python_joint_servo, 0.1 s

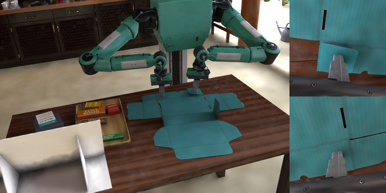R joints 51 57 -75 137 62 -92 86, 363 -216 15, 1 1 -100, -17 -99 -1, 0. L joints 63 20 -86 119 65 -90 91, 384 -32 26, -2 -14 -99, -11 -98 14, 0. Torso joints 585. Base. Camera 1674 -545 749, -86 15 -48, 21 98 -7
right.servo_j([0.882, 0.989, -1.308, 2.385, 1.077, -1.599, 1.507])
right.gripper.move(0.000)
left.servo_j([1.100, 0.341, -1.497, 2.081, 1.137, -1.562, 1.580])
left.gripper.move(0.000)
torso.move(0.585)
base.move(0.000, 0.000, 0.000)

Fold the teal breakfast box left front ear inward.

right.servo_j([0.898, 1.003, -1.289, 2.403, 1.112, -1.613, 1.507])
left.servo_j([1.101, 0.317, -1.517, 2.057, 1.128, -1.584, 1.586])
